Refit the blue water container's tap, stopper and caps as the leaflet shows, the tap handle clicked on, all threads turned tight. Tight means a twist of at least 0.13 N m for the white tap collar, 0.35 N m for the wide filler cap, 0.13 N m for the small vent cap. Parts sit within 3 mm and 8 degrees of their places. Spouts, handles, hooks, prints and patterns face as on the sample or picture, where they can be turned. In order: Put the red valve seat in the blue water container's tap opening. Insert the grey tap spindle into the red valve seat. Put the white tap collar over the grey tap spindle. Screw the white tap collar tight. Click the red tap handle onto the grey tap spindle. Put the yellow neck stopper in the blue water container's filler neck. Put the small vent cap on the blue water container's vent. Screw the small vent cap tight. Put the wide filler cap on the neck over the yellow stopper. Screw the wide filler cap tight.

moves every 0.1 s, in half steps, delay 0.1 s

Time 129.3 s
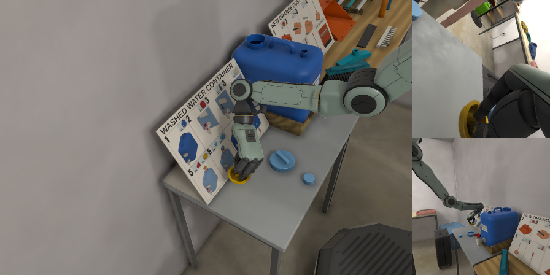C546 R507714419460590484537500407000t519543648i523564650m508553578r487550571e589643418

R513416582497526504500
R512420588497528504500
R514426591497530504500
R515428593499530506500
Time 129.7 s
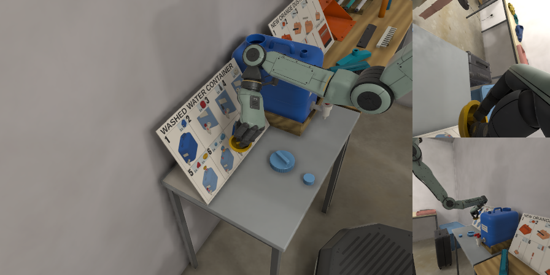C546 R509695436455589491519499402000t519543648i523565650m508554576r487551568e595645422

R515430595499530506500
R515432595499530504500
R515434597500530502500
R516438597500530502500
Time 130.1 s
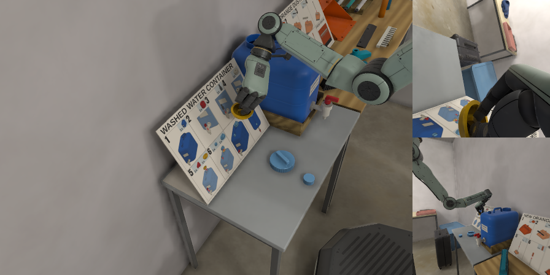C546 R513679457451587501496498400000t519543648i523565650m508554576r487551568e599644430

R518438598500528502500
R520438598500528502500
R520440598500526500500t504514495r500501500
R522442599500524498500
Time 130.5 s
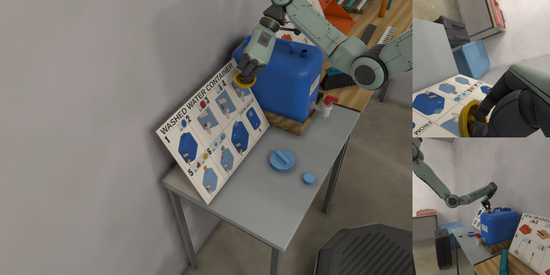C546 R517664482451586512471497404000t519543648i523565650m508554576r487551568e600637443

R522444599500524498500
R526448601499524496500
R527452604497522495500
R531460605497520493500
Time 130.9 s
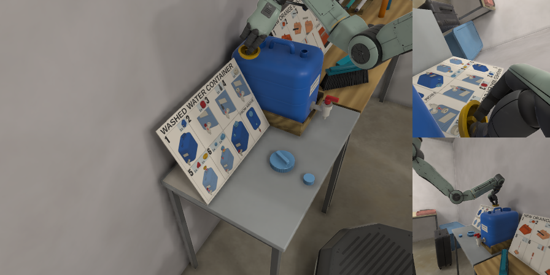C546 R522653502455588519457497410000t520543648i523565650m508554576r487552568e600631453

R534472603498518491500
R527496585497514493500
R520520561497510495500
R512530533
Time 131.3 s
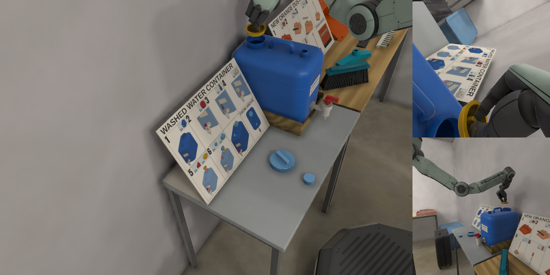C546 R529648524462590521445496416000t520543648i523565650m508554576r487552568e601618466

R504528509502502498500
R500518500
hold
hold
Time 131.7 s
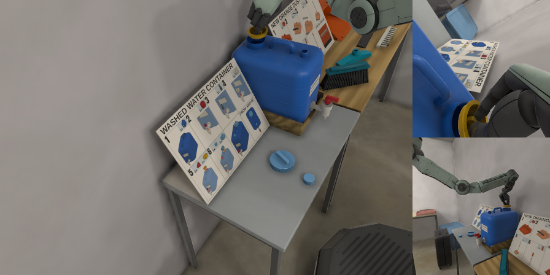C546 R531653528464591521443497418000t520543648i523565650m508554576r487552568e602616468

hold
R496504497499502504500
R495506495497506505500
R495508495497508505500t504514496
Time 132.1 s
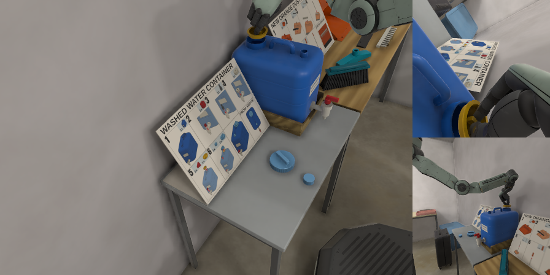C546 R531654528463590522442496419000t520543648i523565650m508554576r487552568e603617467

R495508495497506505500
R496506497
R498502500500502502500
hold
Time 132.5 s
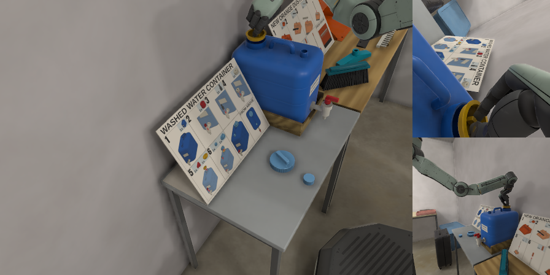C546 R530655527461590521439492421000t520543648i523565650m508554576r487552568e603619466

hold
R502506500
R502514500
R502518498
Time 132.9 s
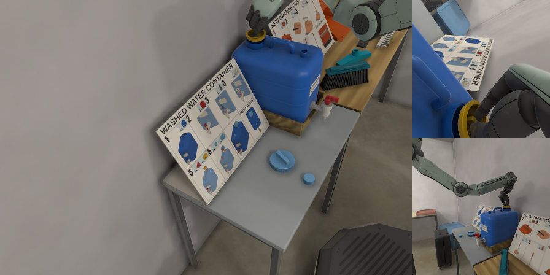C546 R530655527461589521439492421000t520543648i523565650m508554576r487552568e604620466

R502518500
R500518500
R500524500
R500534500t505514496i501486495
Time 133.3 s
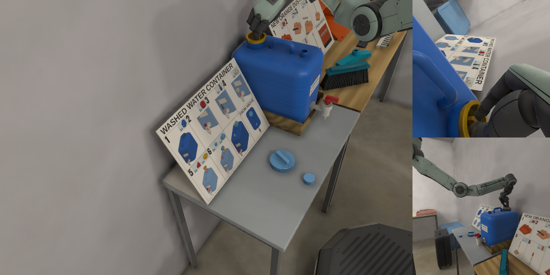C546 R530658527460589522439492421000t520543648i523565650m508554576r487552568e604620465

R500540500
R498534500
R498536500t502513496i503484494
R498536500498500498500
